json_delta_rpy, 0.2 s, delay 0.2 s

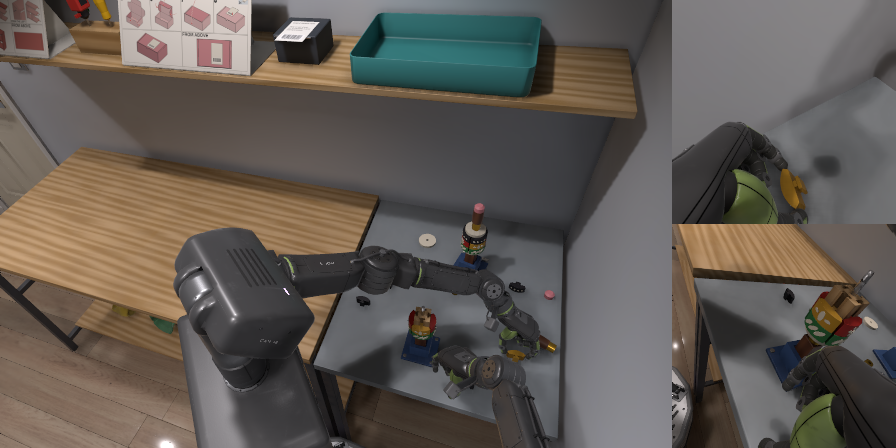R 405 27 842, -21 1 -98, 0 100 1, 35, tips 15 12 124, 15 82 125, 6 44 74, -10 40 66, -21 39 60. L 633 35 784, -14 -16 -98, -77 64 0, 28, tips 15 -17 124, 15 -76 125, 6 -44 74, -10 -40 66, -22 -39 60. Base. Camera 98 -343 1889, 19 67 -72, 92 -37 -11

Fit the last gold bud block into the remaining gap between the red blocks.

{"left": {"position": {"x": -1.5, "y": 1.1, "z": 5.1}, "grip": 0.28, "thumb": {"thumb_x": 0.9, "thumb_y": 0.0, "thumb_z": 0.1}, "middle": {"middle_x": 0.0, "middle_y": 0.7, "middle_z": -0.9}, "little": {"little_x": 0.4, "little_y": 0.0, "little_z": -1.1}}}
